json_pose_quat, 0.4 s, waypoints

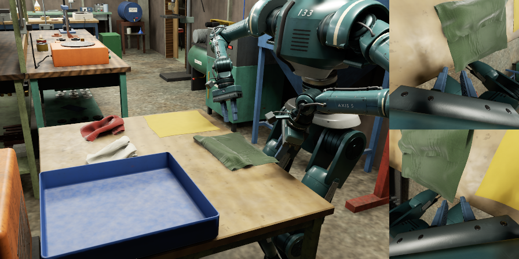R 231 -164 54, 3 45 -89, 50 -78 -38, 30. L 233 153 55, 5 -45 -89, -51 -78 37, 30. Base. Camera 873 958 518, -37 -85 -37, -92 40 2
{"right": {"position": [0.231, -0.164, 0.054], "rotation": [0.219, -0.941, -0.246, -0.075], "gripper": 0.030}, "left": {"position": [0.233, 0.153, 0.055], "rotation": [0.218, 0.940, -0.251, 0.082], "gripper": 0.030}, "base": [0.000, 0.000, 0.000]}

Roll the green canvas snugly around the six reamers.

{"right": {"position": [0.210, -0.166, 0.030], "rotation": [0.330, -0.942, -0.057, -0.015]}, "left": {"position": [0.212, 0.155, 0.030], "rotation": [0.331, 0.941, -0.064, 0.019]}}
